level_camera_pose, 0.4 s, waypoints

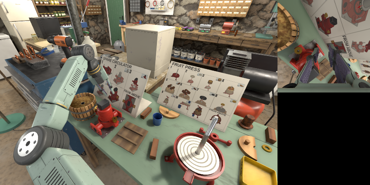R -174 394 568, 25 94 21, 87 -32 37, 30. Base. Camera 562, 0 58 82, 100 0 0
R457599392525594521587468537030 B500500500

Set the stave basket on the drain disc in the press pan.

R431607400490598519589500546030
